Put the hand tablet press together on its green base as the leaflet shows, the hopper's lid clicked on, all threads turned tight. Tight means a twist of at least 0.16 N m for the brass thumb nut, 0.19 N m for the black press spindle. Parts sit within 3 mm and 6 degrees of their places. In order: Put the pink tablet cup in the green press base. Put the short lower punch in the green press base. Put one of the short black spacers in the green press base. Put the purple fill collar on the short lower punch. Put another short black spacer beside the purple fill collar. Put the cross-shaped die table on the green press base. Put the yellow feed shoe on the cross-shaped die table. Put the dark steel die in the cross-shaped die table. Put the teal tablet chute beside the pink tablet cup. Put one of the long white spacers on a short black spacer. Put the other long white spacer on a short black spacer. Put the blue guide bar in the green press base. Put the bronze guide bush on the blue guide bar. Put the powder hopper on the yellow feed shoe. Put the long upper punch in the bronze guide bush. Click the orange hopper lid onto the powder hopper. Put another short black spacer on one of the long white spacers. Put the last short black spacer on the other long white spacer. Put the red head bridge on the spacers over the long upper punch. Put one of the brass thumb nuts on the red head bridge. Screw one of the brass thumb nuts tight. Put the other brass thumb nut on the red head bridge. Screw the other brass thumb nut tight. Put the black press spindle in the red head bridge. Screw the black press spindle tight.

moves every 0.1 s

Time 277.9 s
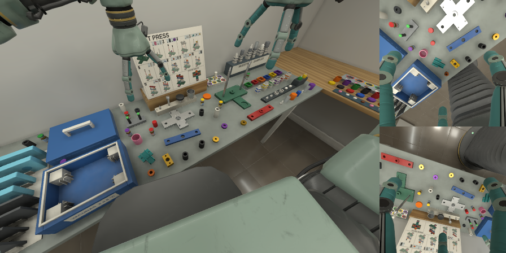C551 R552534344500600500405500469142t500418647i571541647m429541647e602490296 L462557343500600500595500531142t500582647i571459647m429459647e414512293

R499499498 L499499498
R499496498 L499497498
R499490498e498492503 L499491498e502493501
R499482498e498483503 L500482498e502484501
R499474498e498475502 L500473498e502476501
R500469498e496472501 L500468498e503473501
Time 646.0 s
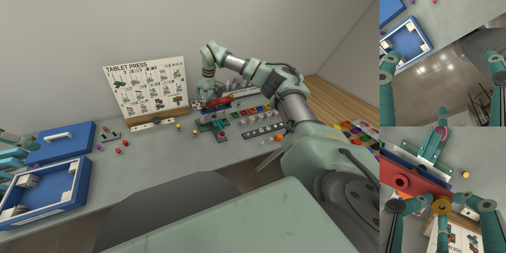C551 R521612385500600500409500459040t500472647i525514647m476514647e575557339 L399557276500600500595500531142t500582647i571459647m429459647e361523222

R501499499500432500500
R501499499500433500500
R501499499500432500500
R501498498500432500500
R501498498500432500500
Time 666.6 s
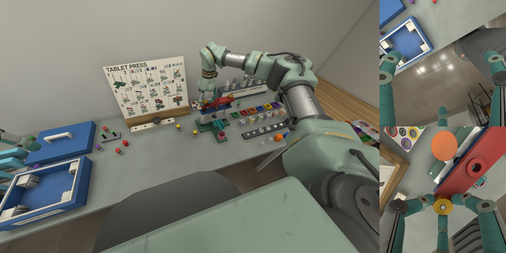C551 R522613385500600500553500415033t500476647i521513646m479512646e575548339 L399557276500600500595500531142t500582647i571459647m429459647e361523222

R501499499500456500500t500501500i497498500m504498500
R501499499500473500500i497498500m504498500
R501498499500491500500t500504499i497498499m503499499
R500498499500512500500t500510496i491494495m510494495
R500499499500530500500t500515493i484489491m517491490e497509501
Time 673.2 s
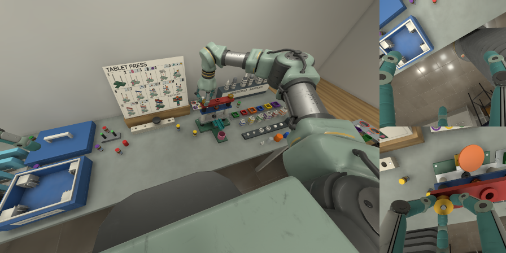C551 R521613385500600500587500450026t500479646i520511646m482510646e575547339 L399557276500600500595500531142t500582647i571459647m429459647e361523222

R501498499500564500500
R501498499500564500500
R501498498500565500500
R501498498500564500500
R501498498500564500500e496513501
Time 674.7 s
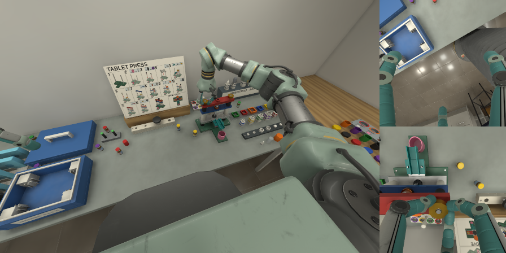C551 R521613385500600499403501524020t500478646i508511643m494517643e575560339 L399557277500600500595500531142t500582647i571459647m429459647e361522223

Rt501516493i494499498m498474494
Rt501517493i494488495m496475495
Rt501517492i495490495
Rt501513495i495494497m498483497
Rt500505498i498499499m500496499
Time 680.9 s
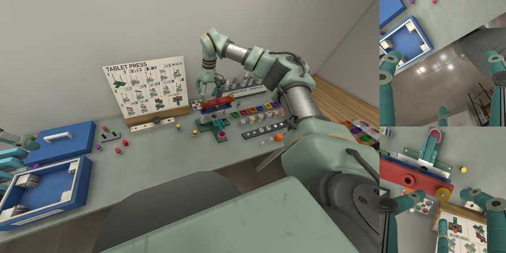C551 R521602386500600500402500481067t500458647i536520647m464521647e573549339 L399557276500600500595500531142t500582647i571459647m429459647e361522222

R501494507500490501500
R501497504
R501498502
R501498499501499500500
R501498499
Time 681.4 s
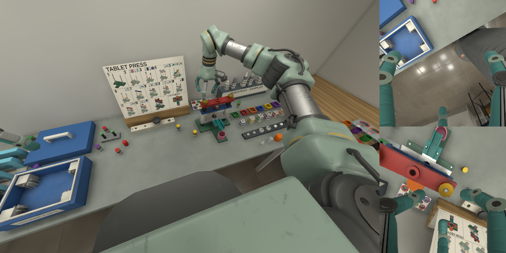C551 R521601389500600500404500472067t500458647i536521647m464521647e572548339 L399557276500600500595500531142t500582647i571459647m429459647e361522222

hold
B500501501
B501508510
B503521527
B504535544
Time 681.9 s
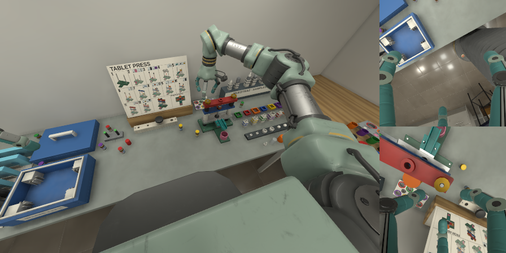C551 R520601389499600500404499472067t500458647i536521647m464521647e569548339 L398556276499600500595501531142t500582647i571459647m429459647e357522222

B505544556
B505548561
R496497496500500499500 B505546558
B504538548
B503524532
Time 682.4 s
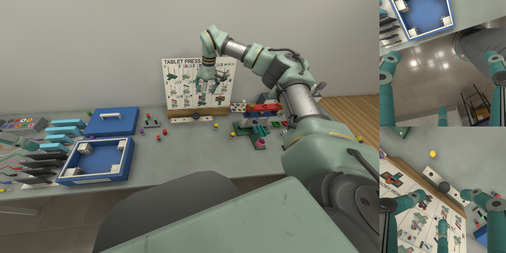C551 R522601388501600500404501472068t500458647i536521647m464521647e576548339 L399558276501600500595499531142t500582647i571459647m429459647e365522222

B501509513
hold
hold
hold
hold
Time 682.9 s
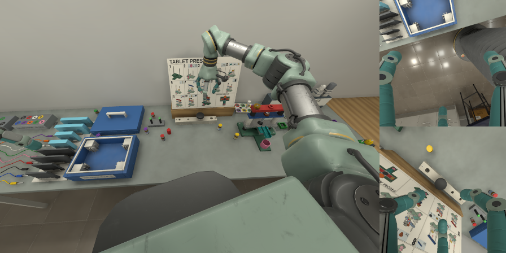C551 R522602389499600500404499472068t500458647i536521647m464521647e570548339 L399556276499600500595501531142t500582647i571459647m429459647e359522223

hold
hold
R500498498
hold
hold
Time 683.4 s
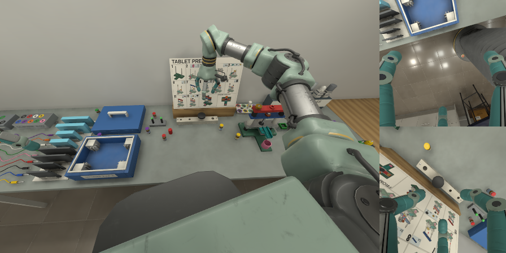C551 R521601389500600500404500472068t500458647i536521647m464521647e573548340 L399557276500600500595500531142t500582647i571459647m429459647e362522223

hold
R500500499
R499506500500498500500
R499516502500496500500
R499529505500492500500
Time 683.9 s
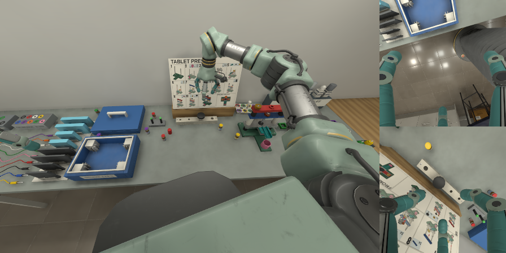C551 R521604389500600500405500470068t500458647i536521647m464521647e571549340 L399557276500600500595500531142t500582647i571459647m429459647e361522222

R500541508500488500500t500501500i499500500m501499500
R500552510500483500500t500505499i495497499m506497499
R500559511501481500500t500502500i498499500m502499500
R499556509501481500500t500503499i496497499m504497499
R500548507501485501500t500499500i501500500m499501500
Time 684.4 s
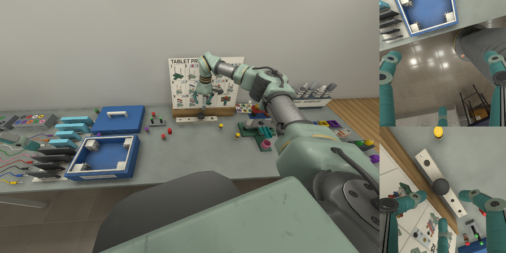C551 R520628394500600500415500447061t500461646i533519646m467519646e565562340 L399557276500600500595500531142t500582647i571459647m429459647e361522222

R500536504501489501500
R501525502501494500500
R501512500500497500500
R501504499500499500500m499500500
hold
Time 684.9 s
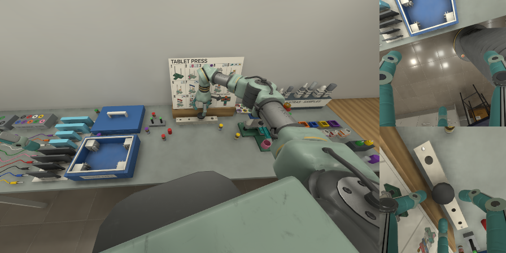C551 R520639396500600500422500438062t500461646i534519646m466520646e562568339 L399556276500600500595500531142t500582647i571459647m429459647e361522222

hold
hold
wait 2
R501505498
R500513498
R500522498
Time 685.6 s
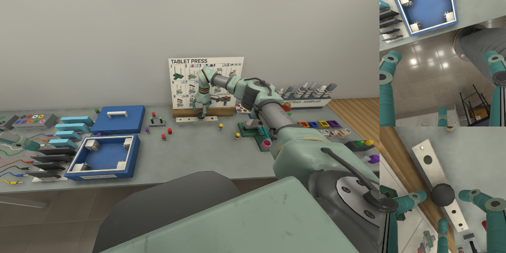C551 R520642396500600500422500438063t500461646i534519646m466520646e561570339 L399557276500600500595500531142t500582647i571459647m429459647e361522222

R500526499t500503500i497499500m503498500
R500524498t500504500i496498500m504498500
R501518498m504498500
R501509498t500504500i496498500m504498500
Rt500504500m504498500
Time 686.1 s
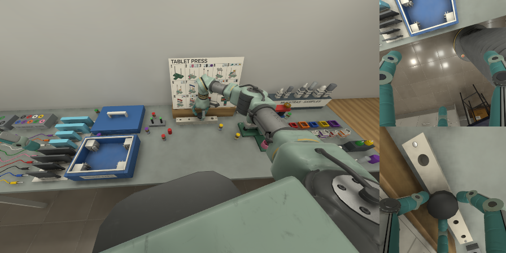C551 R520651396500600500422500438053t500466646i530517646m470517646e558575338 L399557276500600500595500531142t500582647i571459647m429459647e361522222

Rt500504500i497498500m504498500
Rt500501500
Rt500507498i490494497m510494497
Rt500513496i483490494m517490493
Rt500515495i481490492m519489492
R501497499m518489492
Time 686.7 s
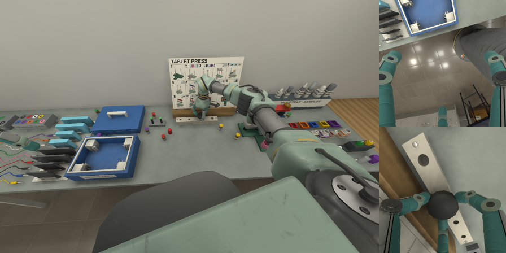C551 R520652396500600500422500438048t500468646i528516646m473516646e558575338 L399557276500600500595500531142t500582647i571459647m429459647e361522222

R501489499
R501477499500499500500
R502461498500495500500
R504448497500488500500
R513438496500476500500
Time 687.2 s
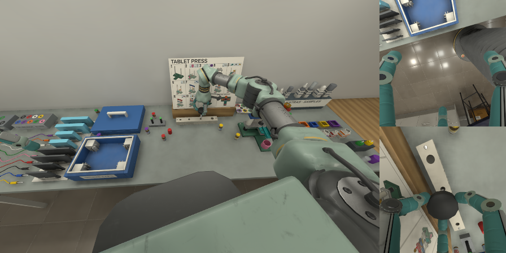C551 R521637395500600500428500430048t500468646i528516646m472516646e562568339 L399557276500600500595500531142t500582647i571459647m429459647e361522222

R523433494500465500500
R533434493500458500500
R538438491500455501500
R541444491499453500500
R542449491499452500500
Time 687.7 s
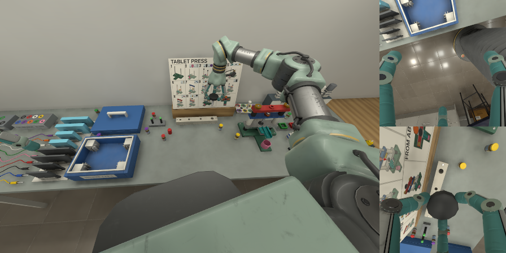C551 R534610393500600501482501402048t500468646i528516646m472516646e579549337 L399556276500600500595500531142t500582647i571459647m429459647e361523222

R543454491499452500500
R544458490500453500500
R544461490500453500500
R545463490500453500500
R546466490500452500500
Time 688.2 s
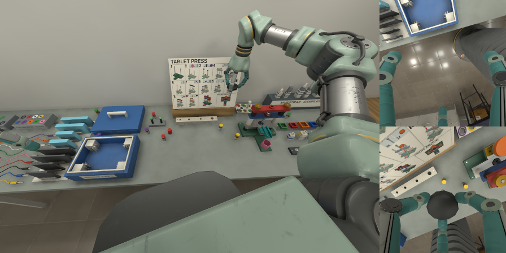C551 R557590389500600500562500421048t500468646i528516646m472516646e594535330 L399556276500600500595500531142t500582647i571459647m429459647e361522222

R548468489500452500500
R549470489500452500500
R551472489500452500500
R554476488500452500500
R557480488500453499500
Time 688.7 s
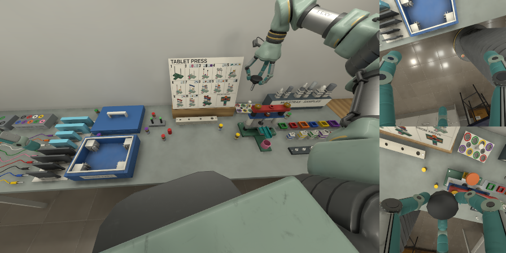C551 R581577384499600500599501487048t500468646i528516646m472516646e606527319 L398556276500600500595500531142t500582647i571459647m429459647e361522222

R560487487500453499500
R560494487500454499500
R556507487500458500500
R549519489500463500500
R537533492500467500500
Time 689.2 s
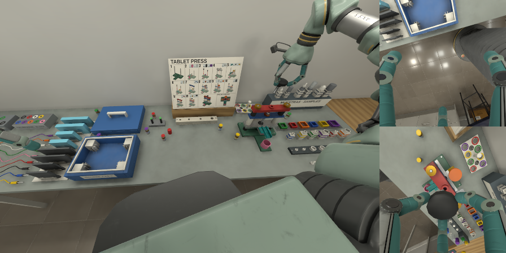C551 R607580379499600500585500552048t500468646i528516646m472516646e617528310 L398556276500600500595500531142t500582647i571459647m429459647e360522223

R525539494500471499500
R513537496500478499500
R505528497500485499500
R500514498500492500500
R499504498
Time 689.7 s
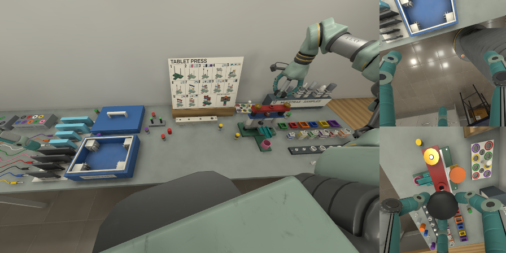C551 R612594378500600499568500574048t500468646i528516646m472516646e620535308 L398556276500600500595500531142t500582647i571459647m429459647e360522222

hold
hold
Ri483490493
hold
R498498498
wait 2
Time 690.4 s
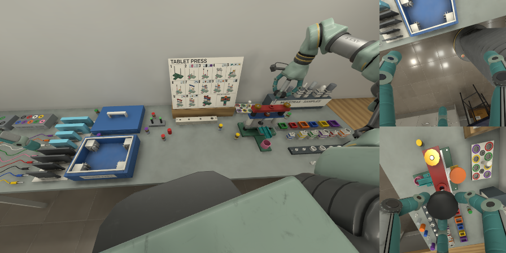C551 R611594378500600500568500574048t500468646i528515646m472516646e620535308 L398556276500600500595500531142t500582647i571459647m429459647e360522223

R499498499
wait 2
R499503498
R499508497
R499510497
R500508498
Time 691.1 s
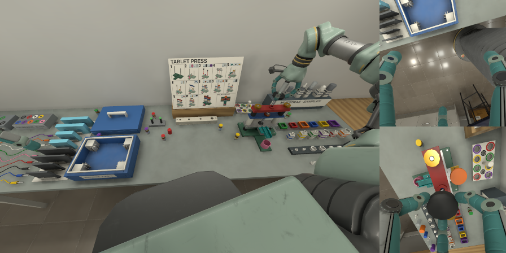C551 R611597378500600500568500574048t500468646i528515646m472516646e621537308 L398556276500600500595500531142t500582647i571459647m429459647e360522223

R500506498
R500506498
R499508498
R499511499
R499514499
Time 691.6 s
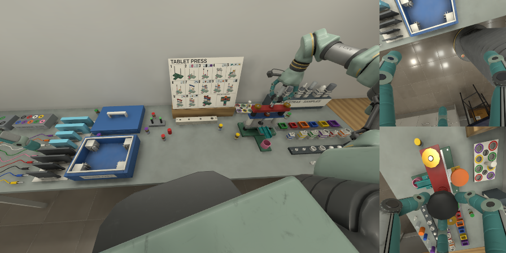C551 R611601378500600499568500574048t500468646i528515646m472516646e621539308 L398556276500600500595500531142t500582647i571459647m429459647e360522223

R500514499
R500509498
hold
R499499499
hold
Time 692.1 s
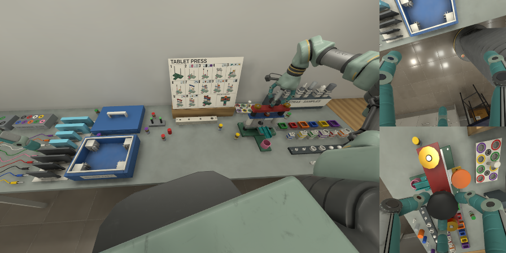C551 R611606378500600500568500574048t500468646i527515645m472516646e621540308 L398556276500600500595500531142t500582647i571459647m429459647e360522223

hold
R499499499501514500500
R499499499501530500500
R499499499500548500500i483491494
R499499499500559500500
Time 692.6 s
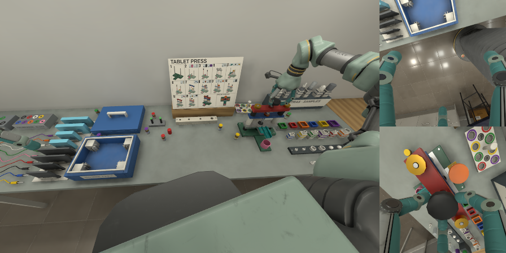C551 R611606378500600500592500540048t500468646i527515646m472516646e621541308 L398556277500600500595500531142t500582647i571459647m429459647e360522223

R499499499500566500500
R500499499500567500500
R500499499500568500500
R500499499500568500500
R500499499500567500500
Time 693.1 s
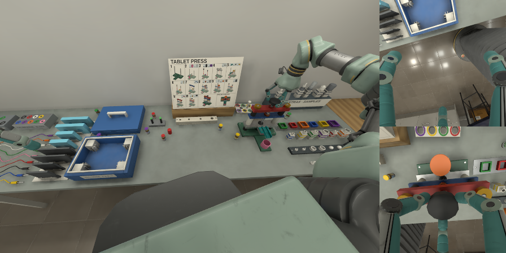C551 R611606378500600500578500438048t500468646i528516646m472516646e622543308 L398556277500600500595500531142t500582647i571459647m429459647e360522223

R500499499500567500500
R500499499500567500500
R499499499500567500500e498500503
R499499499500567500500
R499499499500567500500
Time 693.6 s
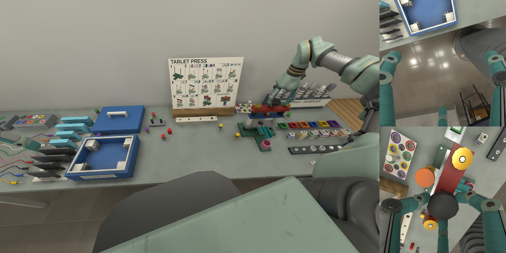C551 R611606378500600500482500402048t500468646i528516646m473517646e622544308 L398556276500600500595500531142t500582647i571459647m429459647e360522223

R500499499500567500500
R500499499500567500500
R499499498500567500500
R499499499500567500500
R499499499500567500500
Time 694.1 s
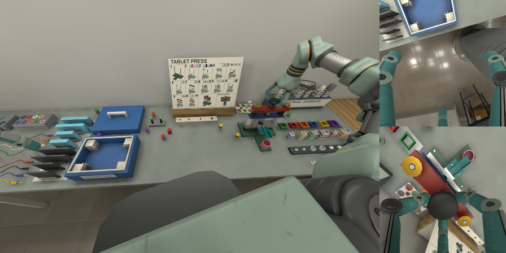C551 R611606378500600500405500470048t500468646i528515646m473516646e622545307 L398556276500600500595500531142t500582647i571459647m429459647e360522223

R499499499500567500500i482492493m517488493
R499499499500567500500e497500504
R499499499500567500500
R499499499500567500500
R499499499500567500500
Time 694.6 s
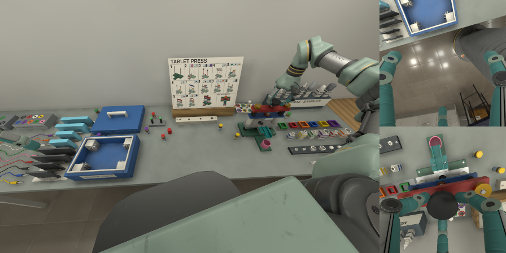C551 R611606378500600500429500570048t500468646i528515646m472516646e622546308 L398556276500600500595500531142t500582647i571459647m429459647e360522223

R499499499500567500500
R499499499500566500500
R499499499500558500500
R499499499500546500500
R499499499500528500500
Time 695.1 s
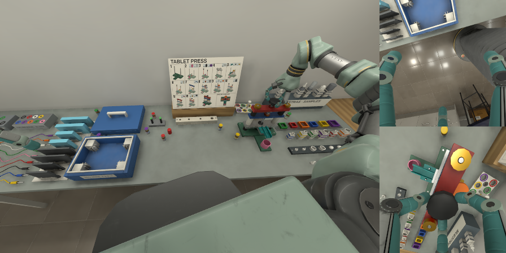C551 R611606378500600500513501599048t500468646i527516646m472516646e622548308 L398556276500600500595500531142t500582647i571459647m429459647e360522223

hold
hold
hold
Rt500511496i487494496m514492495
R499499499500497500500t500504499i496498499m505497499
R499498499500485500500t500499500i501500500m499500500
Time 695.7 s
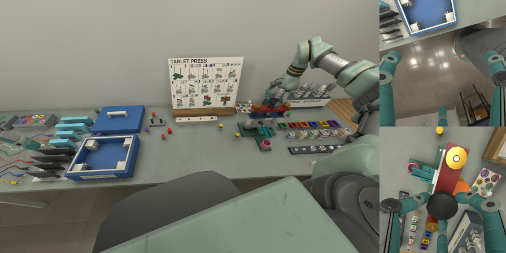C551 R611606378500600499516501599049t500467646i527516646m471515646e622548308 L398556276500600500595500531142t500582647i571459647m429459647e360522223

R500497499501471500500t500498500i502501500m499501500
R500497499501455500500t500497500i503501500m498502500
R500498498501444500500i503501500
R500498498500438500500t500498500e498494502 Le500500502
R500498498500437500500t500499500m498501500
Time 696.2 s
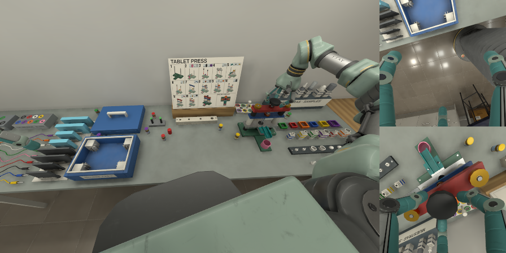C551 R611606377500600500440500580056t500463646i531518646m468517646e622547307 L398556276500600500595500531142t500582647i571459647m429459647e360522223

R500498499500436500500i502501500m498502500
R500499499500436500500t500499500
R500499499500436500500i502501501
R499498498500436500500
R499498498501436500500
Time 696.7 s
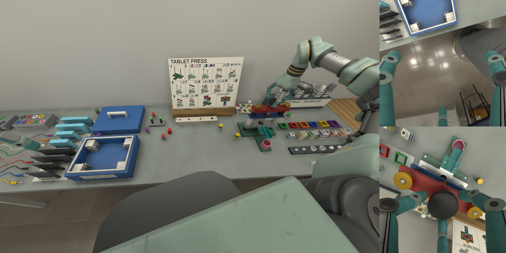C551 R611606377500600500401500489061t500462646i533519647m467519646e622546308 L398556276500600500595500531142t500582647i571459647m429459647e360523223

R499498498501436500500
R500498498500436500500
R500498499500436500500
R500498499500436500500e497495503
R500499499500436500500
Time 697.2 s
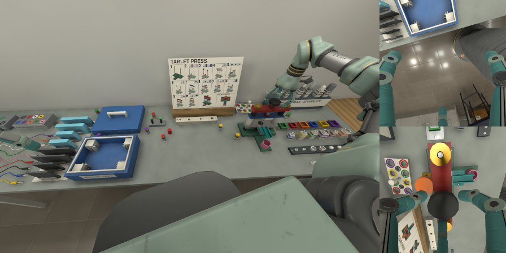C551 R611606378500600500459500409061t500462646i533519647m467519646e622545307 L398556276500600500595500531142t500582647i571459647m429459647e360523223

R499498499500436500500
R499498498500436500500
R499498498500436500500
R500498498500436500500
R500498499500436501500
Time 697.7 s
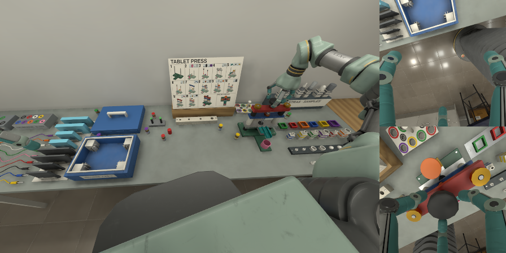C551 R611606377500600500558499418061t500462646i533519647m467519646e622543308 L398556276500600500595500531142t500582647i571459647m429459647e360523223

R500498499500436501500e497495503
R499498499500436500500
R499498499501436500500
R499498498500436500500
R500499498500436500500t500503500i496498500m503498500
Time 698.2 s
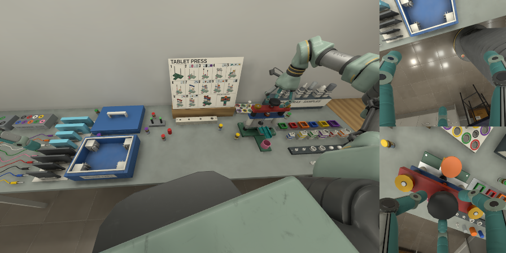C551 R611606377500600500600500508060t500462646i533519647m467519646e621542308 L398557276500600500595500531142t500582647i571459647m429459647e360523223

R500498498500436500500t500504500i495498500m504498500
R500498499500438501500t500504500i495498500m504498500
R500498498500445501500t500504500i495497500m504498500
R500499499500459500500t500504500i496497500m504498500
R499499498500488500500t500502500i497498499m503499499
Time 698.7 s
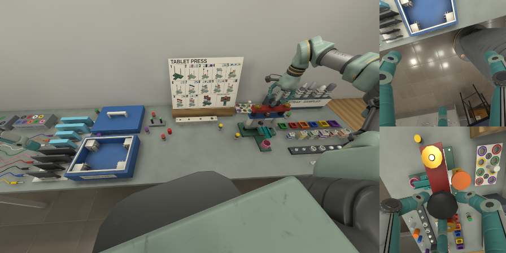C551 R611606378500600500560500580051t500466647i528516647m470517647e621541308 L398557276500600500595500531142t500582647i571459647m429459647e360523223

R500499498500519500500t500507498i490494496m510495497
R500499498500545500500t500513495i483490492m518490493e498498502
R500499499500560500500t500515495i480489491m519488492
R499498499500566500500i480490492
R499498498500568500500
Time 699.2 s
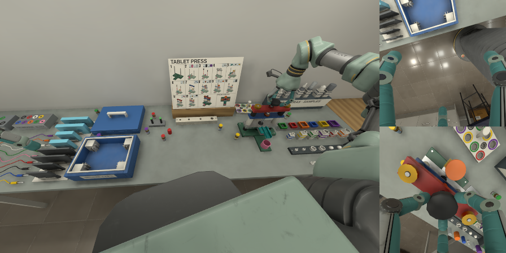C551 R611606378500600500599500514048t500468646i527515646m472517646e621541308 L398557276500600500595500531142t500582647i571459647m429459647e360523223

R499498498500569499500
R499498498500569499500
R499498498500569499500
R499498498500568500500
R499498498500568500500
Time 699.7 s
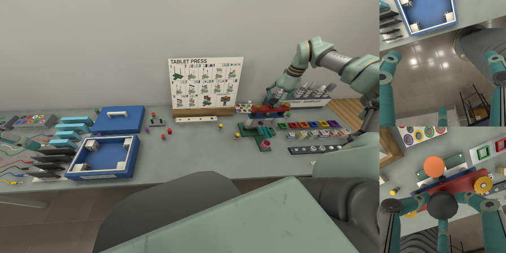C551 R611606377500600500556500417048t500468646i527515646m472517646e622543308 L398557276500600500595500531142t500582647i571459647m429459647e360523223

R499498499500569500500
R498498499500569499500
R498498499500569499500i480491492m518487492e497500504
R498498499500568499500
R499498499500568500500
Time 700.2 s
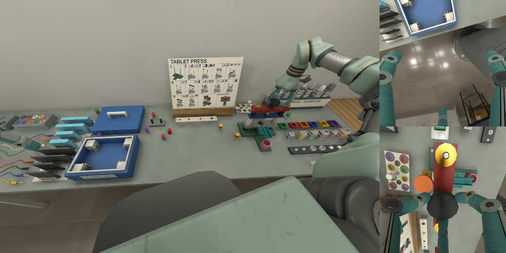C551 R611606377500600500451500413048t500468646i527516646m472517646e622544308 L398556276500600500595500531142t500582647i571459647m429459647e360523223

R499498499500568500500
R499498499500569500500
R499498500500569500500
R499498500500569500500
R499498500500569500500
